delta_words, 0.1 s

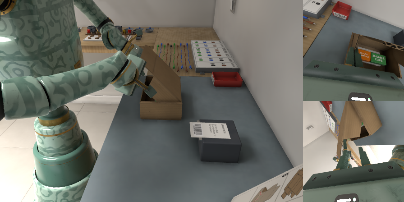R -48 332 720, 18 51 84, -41 81 -41, 32. L 2 392 975, 81 59 -6, -4 -5 -100, 2. Base. Camera 518, -1 50 87, 100 2 0

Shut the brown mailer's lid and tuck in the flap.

R right 5 up 10 away 5 tipaway 14 ccw 2 tipleft 9 L down 1 tipaway 0 close 1 B500500500
